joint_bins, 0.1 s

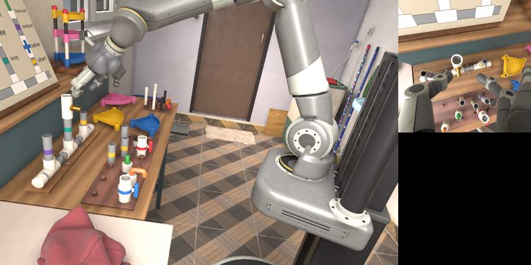R joints 10 22 29 97 -44 38 112, 740 118 245, 57 0 -82, 8 -100 5, 53, tips 0 -39 176, 30 123 159, 0 38 178, -30 123 159. Torso joints 646. Base. Camera 122 792 544, 29 -86 -42, -91 -38 15

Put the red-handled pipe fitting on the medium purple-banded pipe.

133 122 127 143 132 115 130 90 128 128 128 128 128 128 128 128 128 128 128 128 128 128 128 128
